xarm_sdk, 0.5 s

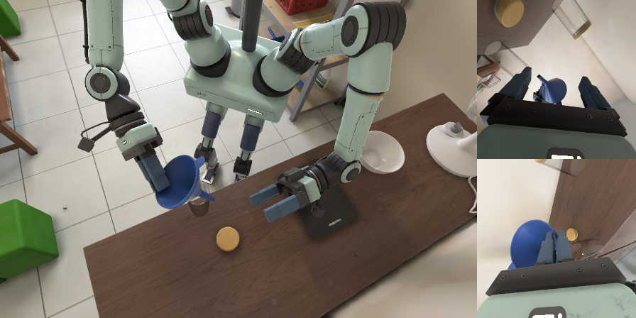R 481 -22 217, 54 67 -51, 0 -61 -79, 9. L 437 203 174, 71 -70 -10, 46 35 81, 94. Camera 640 158 750, -46 -7 -89, -32 94 9
right.set_servo_cartesian([480.7, -22.4, 216.7, -122.8, -19.6, -27.1])
right.set_gripper_position(84)
left.set_servo_cartesian([436.5, 203.4, 173.6, 97.1, 34.9, 49.2])
left.set_gripper_position(849)

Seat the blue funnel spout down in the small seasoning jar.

right.set_servo_cartesian([474.6, -14.9, 239.6, -137.8, -32.9, -8.3])
right.set_gripper_position(0)
left.set_servo_cartesian([436.5, 203.5, 173.6, 97.1, 34.9, 49.2])
